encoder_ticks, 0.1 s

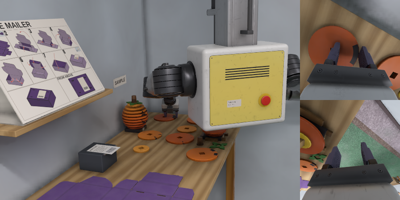R joints 49 51 -66 133 65 -100 65, 355 -204 73, 0 0 -100, 17 -99 0, 56. L joints 76 1 -99 33 81 -46 18, 757 35 22, 44 -16 -88, -33 -94 1, 52. Torso joints 285. Base. Camera -1103 532 592, 95 -19 -24, -21 -98 -5
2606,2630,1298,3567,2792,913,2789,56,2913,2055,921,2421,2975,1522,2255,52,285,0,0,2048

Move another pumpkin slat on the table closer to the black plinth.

2606,2629,1298,3566,2792,913,2789,56,2927,2071,921,2456,2968,1511,2273,46,285,0,0,2048
